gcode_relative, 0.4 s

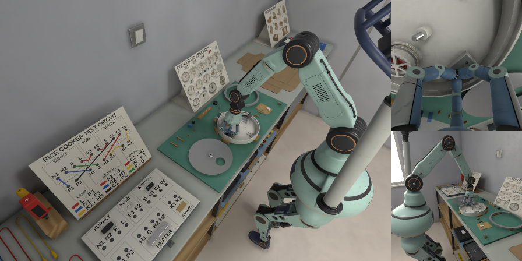R 442 39 38, 0 9 -100, -31 95 9, 6, tips 0 -11 132, 10 5 132, -9 5 133. Base. Camera 99 831 967, 39 -54 -74, -79 -62 4

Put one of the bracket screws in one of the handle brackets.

G91 G1 X0.0 Y0.0 Z-3.6 A0.0 B0.0 C0.0 S3.8
